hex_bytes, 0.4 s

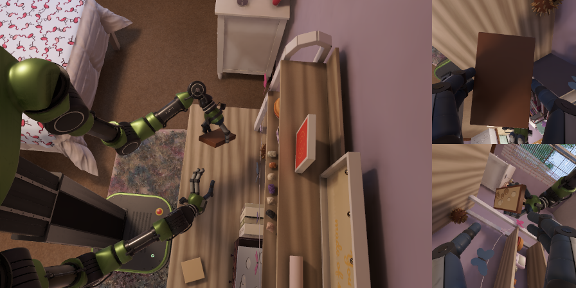R -40 1272 328, 31 14 94, -51 -81 29, 79, tips 0 -49 145, 12 47 147, -12 47 147. L 8 1283 521, 14 90 -41, 78 -35 -52, 89, tips 0 52 145, 12 -54 147, -12 -54 146. Camera 1539, 0 94 35, 100 0 0

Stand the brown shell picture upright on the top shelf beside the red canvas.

8347DC8528358028095ED8008008008008008008008008007D382E7CB7D77BB8136A7800800800800800800800800800
